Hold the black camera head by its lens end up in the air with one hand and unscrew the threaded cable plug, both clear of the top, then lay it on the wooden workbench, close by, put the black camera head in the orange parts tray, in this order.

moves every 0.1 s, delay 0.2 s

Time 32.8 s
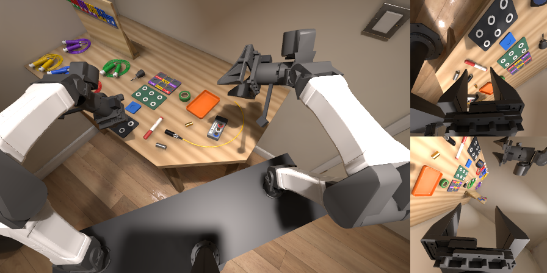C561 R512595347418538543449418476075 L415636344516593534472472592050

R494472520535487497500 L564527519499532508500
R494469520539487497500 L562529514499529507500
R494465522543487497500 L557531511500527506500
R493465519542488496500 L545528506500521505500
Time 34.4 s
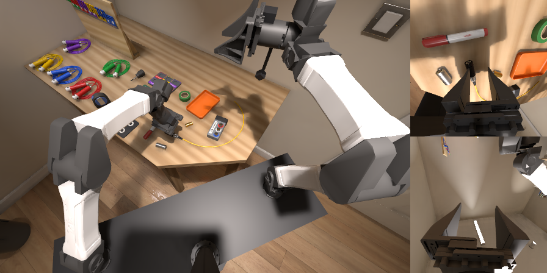C561 R507569364406500534466499406075 L456658354520596519542474587040

L503524491499496499500
L502522494500497499500
L502517498
L501513499
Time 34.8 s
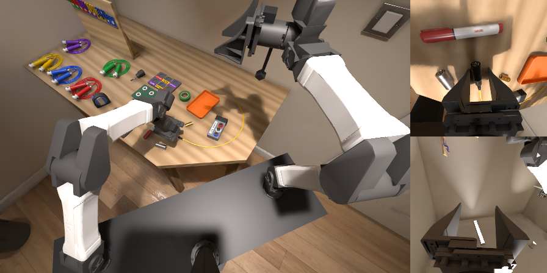C561 R507569364406500534466499406075 L457667350520596519537474589040

L501508500
L500504500499500500460
L500504500
hold
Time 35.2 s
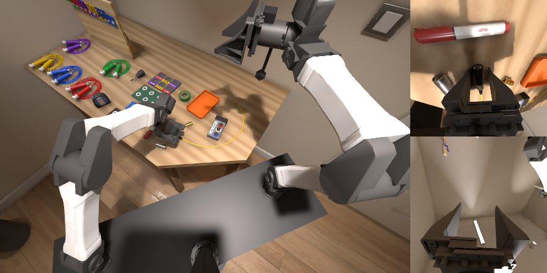C561 R507569364406500534466499406075 L457670350520596520536474589040

hold
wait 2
L506492499501499499500
L511481498502497499500
L517465495503495498500
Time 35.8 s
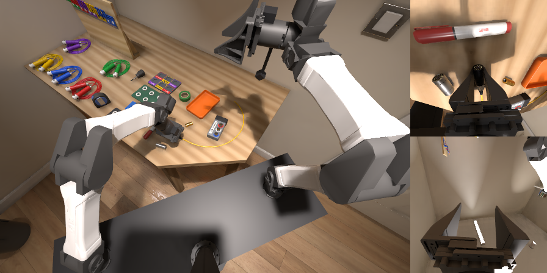C561 R507569364406500534466499406075 L457671350520596520536474590022

L521453492503493498500
L523444485503490497500
L522440478502487497500
L518440469501484496500
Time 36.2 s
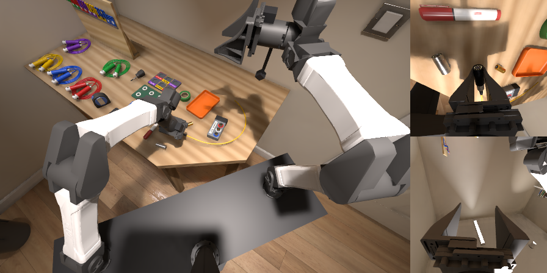C561 R507569364406500534466499406075 L463657347520595523529472591022

L513441462499480496500
L507446455496475495500
L501452452494471495500
L496461453492469494500
